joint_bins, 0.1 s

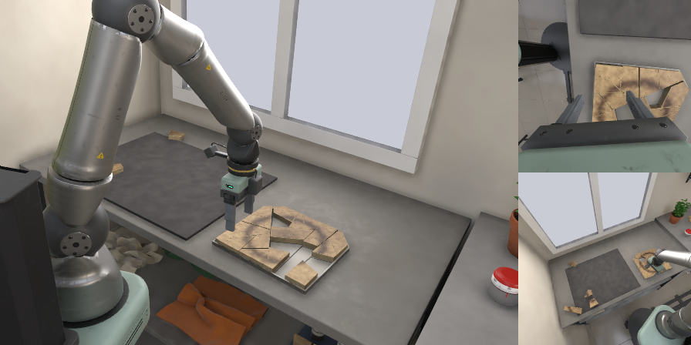R joints 55 12 19 129 -7 41 -107, 331 -230 91, -2 0 -100, 97 -24 -2, 79. Torso joints 532. Base. Camera -553 -440 685, 87 17 -46, 22 -97 6

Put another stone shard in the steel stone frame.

117 126 131 131 128 128 147 183 128 128 128 128
